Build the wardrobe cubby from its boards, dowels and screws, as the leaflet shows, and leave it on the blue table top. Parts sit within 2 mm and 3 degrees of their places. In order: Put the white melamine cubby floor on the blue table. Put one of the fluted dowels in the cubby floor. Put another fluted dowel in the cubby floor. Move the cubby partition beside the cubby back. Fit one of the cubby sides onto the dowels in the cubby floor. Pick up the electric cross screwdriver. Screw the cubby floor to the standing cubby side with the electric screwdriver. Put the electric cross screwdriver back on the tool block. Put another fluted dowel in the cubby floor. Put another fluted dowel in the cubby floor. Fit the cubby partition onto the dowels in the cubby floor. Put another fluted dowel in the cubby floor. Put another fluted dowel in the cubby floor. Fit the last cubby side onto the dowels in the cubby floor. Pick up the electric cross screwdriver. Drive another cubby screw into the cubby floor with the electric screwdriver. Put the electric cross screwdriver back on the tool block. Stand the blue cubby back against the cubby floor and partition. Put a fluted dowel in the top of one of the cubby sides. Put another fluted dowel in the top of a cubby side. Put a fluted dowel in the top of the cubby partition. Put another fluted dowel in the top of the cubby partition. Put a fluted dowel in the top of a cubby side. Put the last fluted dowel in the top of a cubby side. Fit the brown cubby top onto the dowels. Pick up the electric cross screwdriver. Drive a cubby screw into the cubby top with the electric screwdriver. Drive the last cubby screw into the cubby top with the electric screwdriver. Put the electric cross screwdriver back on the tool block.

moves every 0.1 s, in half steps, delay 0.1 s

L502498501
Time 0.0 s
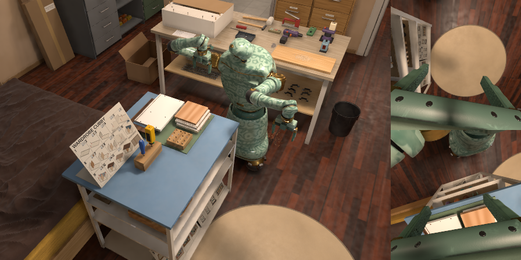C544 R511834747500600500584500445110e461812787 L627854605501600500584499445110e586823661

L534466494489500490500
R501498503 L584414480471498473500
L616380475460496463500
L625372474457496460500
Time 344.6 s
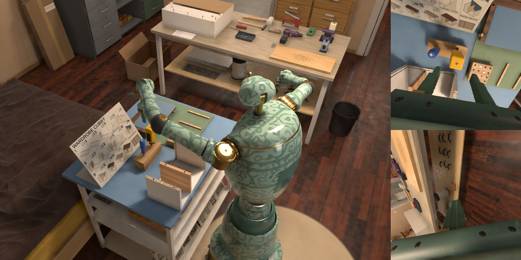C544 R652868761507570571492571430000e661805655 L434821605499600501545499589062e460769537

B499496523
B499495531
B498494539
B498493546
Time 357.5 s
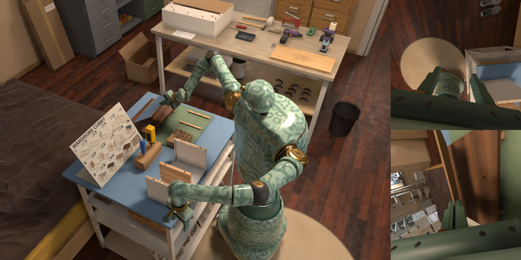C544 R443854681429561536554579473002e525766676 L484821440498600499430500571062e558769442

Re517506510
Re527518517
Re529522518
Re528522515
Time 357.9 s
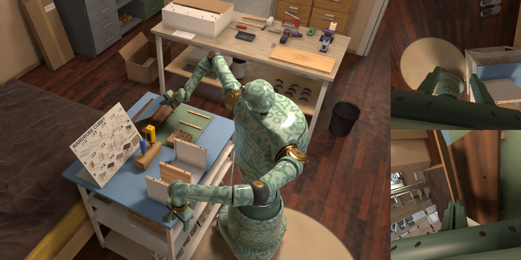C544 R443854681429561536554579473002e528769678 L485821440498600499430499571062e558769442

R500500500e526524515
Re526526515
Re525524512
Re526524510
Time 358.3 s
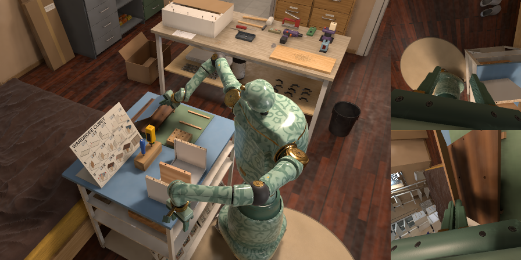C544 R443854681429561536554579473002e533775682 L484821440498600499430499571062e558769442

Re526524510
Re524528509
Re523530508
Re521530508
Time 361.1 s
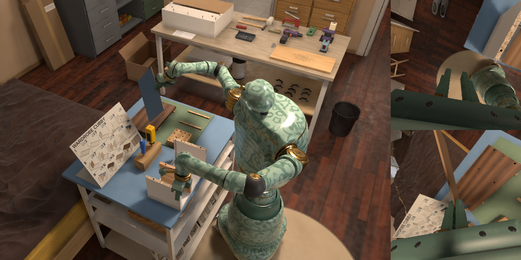C544 R440809662441579517573544553002e535792684 L481821476487599493534511593022e554765448

R503440433519454478500 L498506556491562500500
R502446430518454480500 L496506556491562500500
R503452427517452482500 L497506554490562502500
R507458424515452483500 L499504555490562502500
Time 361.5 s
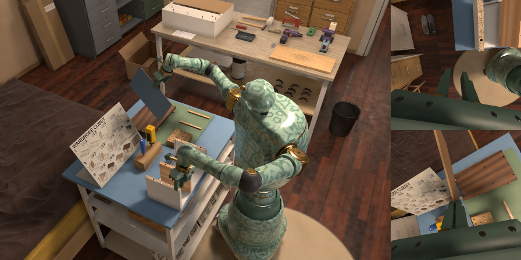C544 R441796647450586509554523581002e521787679 L481822489482598493574518565022e551763452

R508464422515452483500 L499504555490562502500
R509472420515450483500 L499506555490562502500
R510480418515450483500 L498506552490562502500
R512486417514450484500 L500506551488562501500
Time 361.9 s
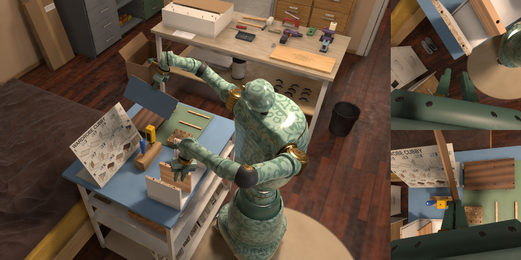C544 R443788628462592502517505598002e505782668 L480823502477597496596523516022e547762458

R514490414511450485500e458470454 L500506551488562503500
R514498414511450485500e466460455 L500506551488562503500
R517504413511450485500e471458458 L500506551488562503500
R517510411509450485500e471460453 L499506548488562503500
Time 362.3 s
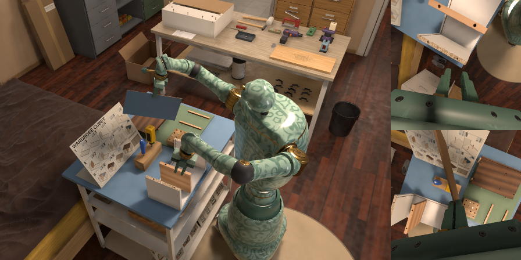C544 R446787609473596498478496598002e496775659 L480824514473596499591525467022e544762463

R518514409509450486500e472464452 L499504548489562506500
R518520409509450486500e470472446 L501506549489562506500
R519526407509450486500e466484440 L501508549487562505500
R521534404507448486500e464496435 L499508548486562507500
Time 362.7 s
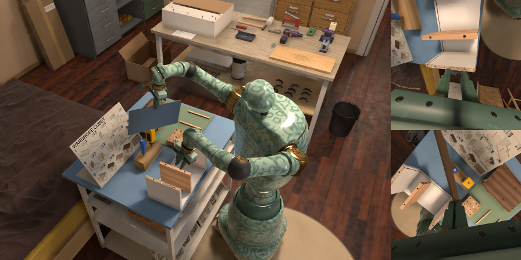C544 R449791588486599497442494581002e489770646 L480825525470595504563523426022e542762468

R522540402507448486500 L500506547486560507500
R522544402506450487500 L502506547486560507500
R522548406504452486500 L502506547486562507500
R517556435502466490500 L503508546486562507500
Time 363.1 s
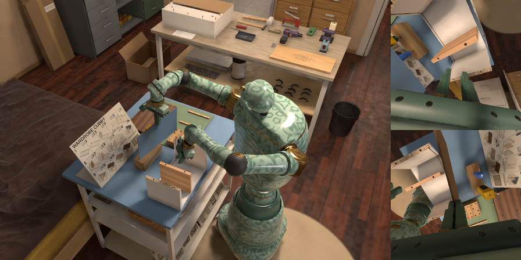C544 R453799569496600498417498556002e482771634 L480826534468594508526518405022e540762472

R510558465502482496500 L501508545485562508500
R506536487499492497500 L502508547486560511500
R504512497 L503510546487558509500
L504520535488548507500
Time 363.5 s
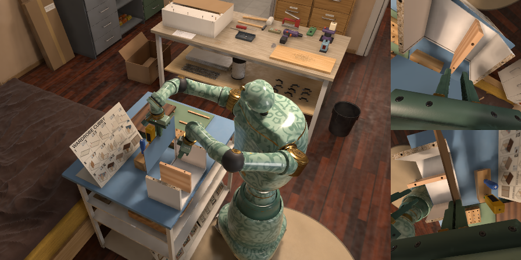C544 R455808562501600499410501544002e479778626 L480827544466593514479507403022e538762477

L502530525492534507500
L500522513496518503500
L502508505
hold
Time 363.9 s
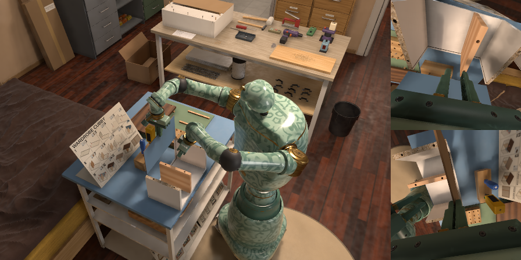C544 R454808562501600499410501545002e479778626 L480832549466593517458501409022e536765480

hold
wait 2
L501502498
hold
hold
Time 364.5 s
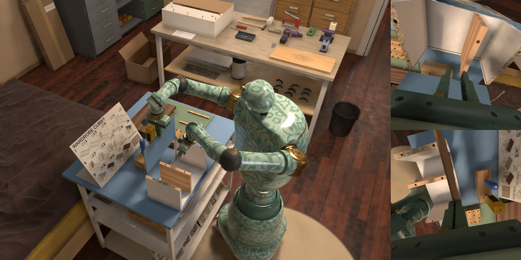C544 R455808562500600499411501545002e479778626 L480832549466593517458501409022e536765480

hold
R504504497
R505506494
R508508493497498501500
R508508493
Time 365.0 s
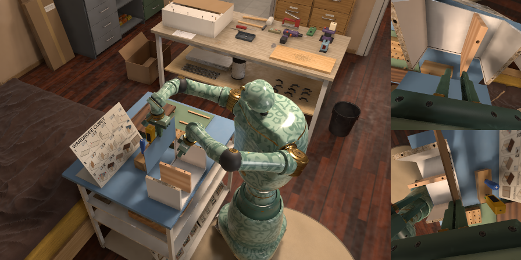C544 R455809561500600499411501545002e479778626 L480832549466593517458501409022e536765480

L502502501
hold
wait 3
R503500499
hold
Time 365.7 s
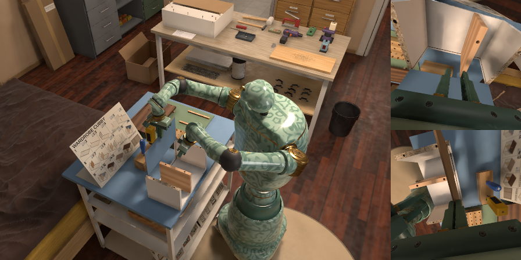C544 R456810560500600498410501544002e478779626 L480832549466593517458501409022e536765480

hold
R502502501
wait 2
R501504503
R499508506
hold
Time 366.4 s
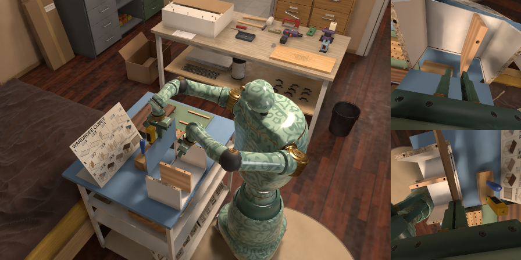C544 R456810560500600498410501544002e478779626 L480832549466593517458501409022e536765480

hold
hold
R502502501500498500500
hold
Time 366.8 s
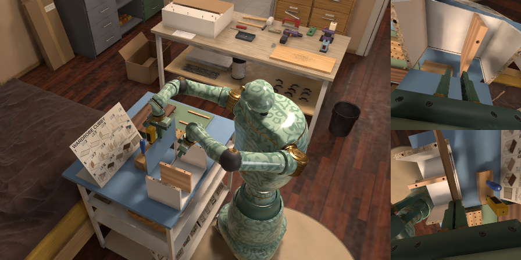C544 R456810561500600498410501544002e479780627 L480832549466593517458501409022e536765480

R502506501
R502508501
R500510500
R500510500
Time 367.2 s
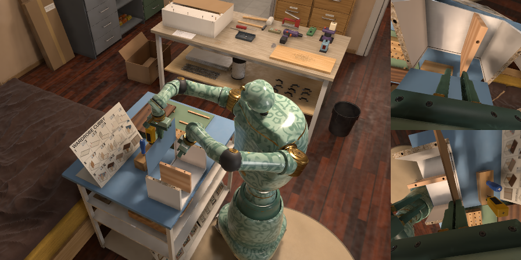C544 R456811561500600497410501543002e478780627 L480832549466593517458501409022e536765480

hold
hold
hold
R499510502
R497510501
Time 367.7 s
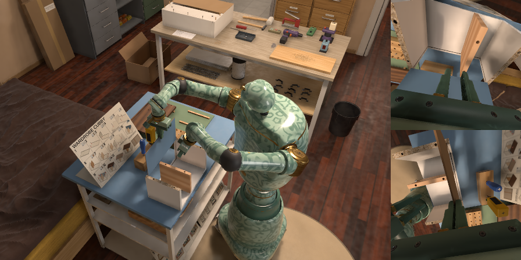C544 R456811561500600497410501543002e478780627 L480832549466593517458501409022e536765480

R496510503
R496508503
R495508502
hold
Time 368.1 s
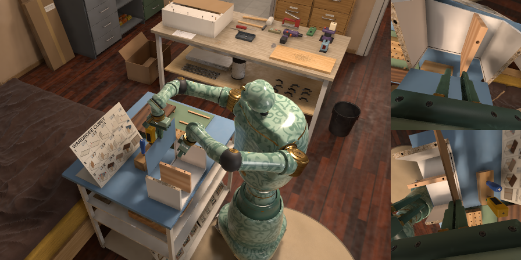C544 R455811561501600497410502543002e478781627 L480832549466593517458501409022e536765480

hold
R502502501
R504500500
R507500499
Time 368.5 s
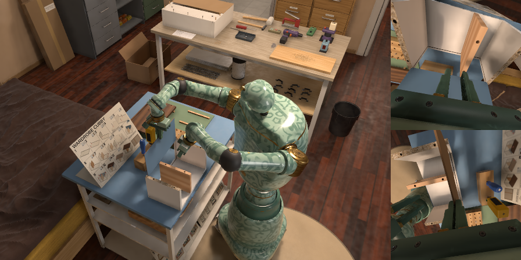C544 R455812561501600497410502543002e478781627 L480832549466593517458501409022e536765480

R507502499
R505502498
R506502496
R508502497
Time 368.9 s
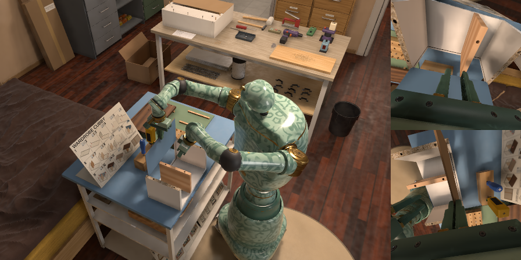C544 R456812561500600498410501543002e478781627 L480832549466593517458501409022e536765480

R504502500
R499502502
hold
R497502501
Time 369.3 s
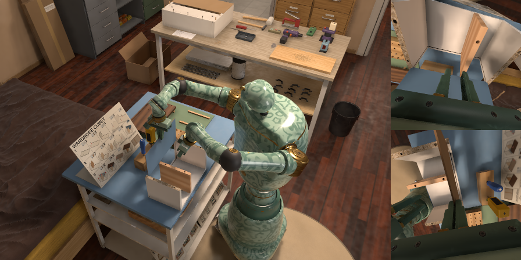C544 R456812561500600498410501543002e478781627 L480832549466593517458501409022e536765480

hold
hold
hold
R502510501 L516482494
R502522501 L528464487
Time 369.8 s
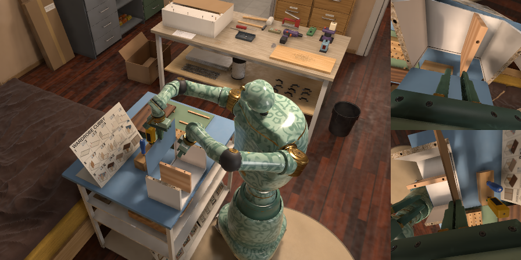C544 R455813561500600498410501543002e478781627 L480832549466593517458501409022e536765480

R502540501 L534458485
R502556501 L530462488
R502562501 L517476492
R502560501
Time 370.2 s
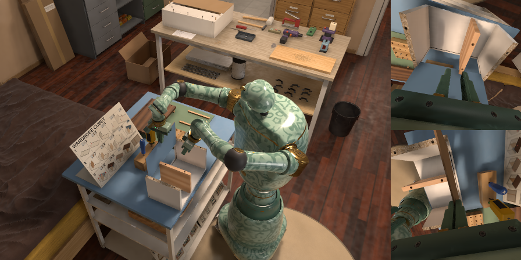C544 R455821561500600498410501543002e478787628 L487823546466592517458501409022e540758475

R502560501
R502560501 L502502501
R502560501
R504560502
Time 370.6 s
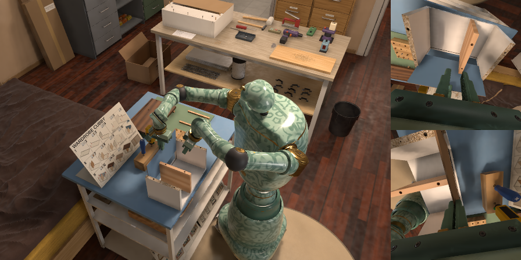C544 R455834561500600498410501543002e479795629 L487822545466593517458502409022e540758475

R504562502500498500500
R502558501
R502544501
R504528502
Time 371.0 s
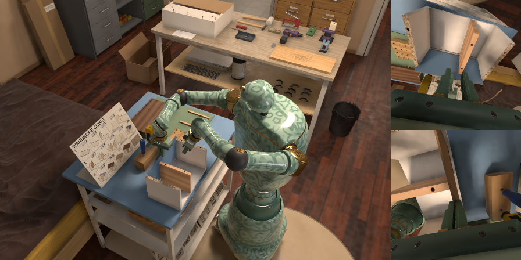C544 R455847561500600497410501543002e480803630 L487822545466593517458502409022e540758475

R504516502
R504512502
R504510502
R504508502
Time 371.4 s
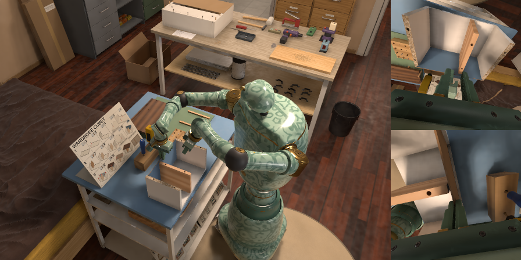C544 R455852561500600498410501543002e480806630 L487822545466593517458502409022e540758475

hold
hold
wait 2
R504504502500498500520
hold
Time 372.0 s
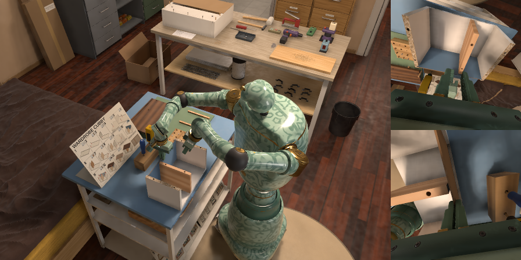C544 R455852561500600498410501543002e480806630 L487822545466593517458502409022e540758475

hold
R500500500500500500500
R500496500
R500478500
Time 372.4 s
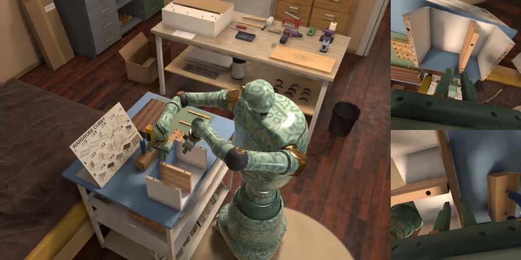C544 R456852561500600498410501543022e480806630 L487822545466593517458502409022e540758475

R502458505
R512452526500506500500
R523458555500512500500
R536476588499518497500
